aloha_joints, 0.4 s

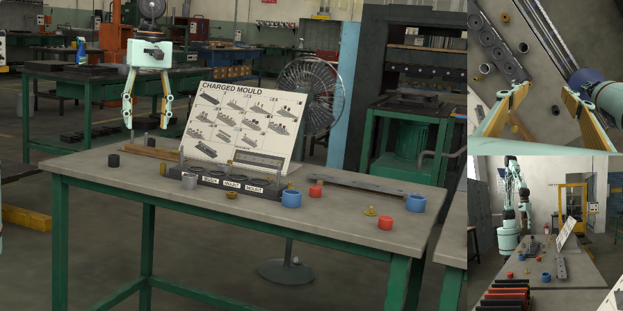R joints 56 17 126 -2 36 -102, 329 -464 177, -2 -1 -100, -74 67 1, 93. Torso joints 83. Base. Camera -1049 -1403 481, 88 41 -23, 44 -90 8
[0.983, 0.303, 2.204, -0.040, 0.635, -1.781, 0.53, 0.083, 0.000, 0.000, 0.000]

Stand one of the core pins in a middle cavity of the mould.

[0.817, 0.327, 2.204, 0.003, 0.607, -1.891, 0.41, 0.083, 0.000, 0.000, 0.000]
